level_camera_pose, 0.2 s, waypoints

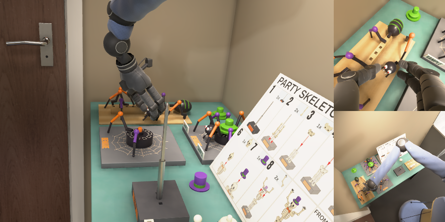R -24 432 1076, 39 87 31, 67 -3 -75, 42, tips 0 -33 177, 15 32 178, -15 32 178. Base. Camera 1276, 3 37 93, 100 -8 0
R494608519539587531567497425042t500500500i500500500m500500500 B500500500

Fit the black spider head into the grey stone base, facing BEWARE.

R494608519539587532566497425042t500499500m500499500
